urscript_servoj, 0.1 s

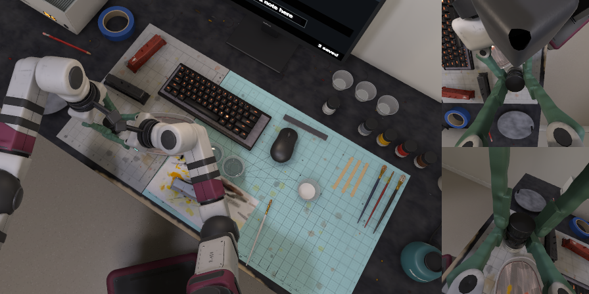R joints 24 12 81 -117 67 -58, 539 -54 137, 46 75 -48, 85 -52 1, 29. L joints 81 -4 22 -158 98 -97, 539 -53 182, -8 -13 -99, -85 52 0, 33. Torso joints 730. Camera 176 -234 1015, 28 -8 -96, -21 -98 2
servoj([0.4260, 0.2123, 1.4093, -2.0475, 1.1616, -1.0089]) # right
rq_move(180) # right
servoj([1.4121, -0.0696, 0.3832, -2.7627, 1.7134, -1.6934]) # left
rq_move(172) # left
set_torso([0.730])

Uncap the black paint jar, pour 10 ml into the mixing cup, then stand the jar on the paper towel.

servoj([0.4250, 0.2120, 1.4139, -2.0494, 1.1642, -1.0070]) # right
rq_move(255) # right
servoj([1.4018, -0.0724, 0.4142, -2.7751, 1.7243, -1.2460]) # left
rq_move(254) # left
